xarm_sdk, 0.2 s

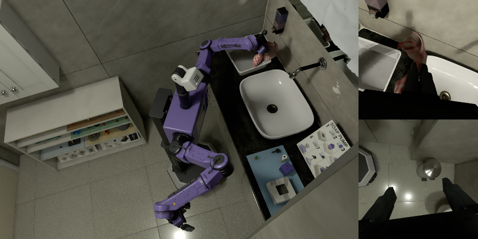R 192 -570 321, 43 1 -90, 65 -70 30, 94. L 430 554 395, 49 48 -72, 70 -71 0, 7. Base. Camera 393 -696 1705, -25 43 -87, 95 27 -14
right.set_servo_cartesian([192.1, -569.6, 320.9, 161.3, -18.1, 48.8])
right.set_gripper_position(850)
left.set_servo_cartesian([429.7, 554.3, 395.1, 180.0, -43.8, 44.4])
left.set_gripper_position(66)
base.move(0.0, 0.0, 0.0)

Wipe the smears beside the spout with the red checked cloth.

right.set_servo_cartesian([192.1, -569.8, 320.9, 161.4, -18.1, 48.8])
left.set_servo_cartesian([451.7, 495.8, 423.1, 179.7, -44.8, 39.9])
left.set_gripper_position(55)
